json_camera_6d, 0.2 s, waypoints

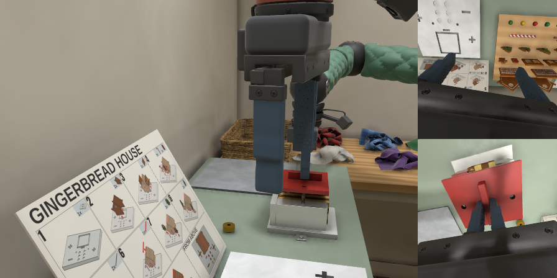R 233 82 943, 2 97 26, -26 25 -93, 11. L 73 15 355, 2 97 25, -43 24 -87, 110. Base. Camera 453, -2 -97 -25
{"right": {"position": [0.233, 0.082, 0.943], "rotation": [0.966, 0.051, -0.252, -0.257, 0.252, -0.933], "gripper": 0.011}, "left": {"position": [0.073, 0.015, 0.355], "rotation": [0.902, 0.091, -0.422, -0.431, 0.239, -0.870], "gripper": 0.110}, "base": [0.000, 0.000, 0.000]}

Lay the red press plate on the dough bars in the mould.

{"right": {"position": [0.232, 0.091, 0.945], "rotation": [0.966, 0.051, -0.255, -0.259, 0.256, -0.931], "gripper": 0.006}, "left": {"position": [0.073, 0.015, 0.355], "rotation": [0.902, 0.092, -0.422, -0.431, 0.238, -0.870], "gripper": 0.110}, "base": [0.000, 0.000, -0.001]}
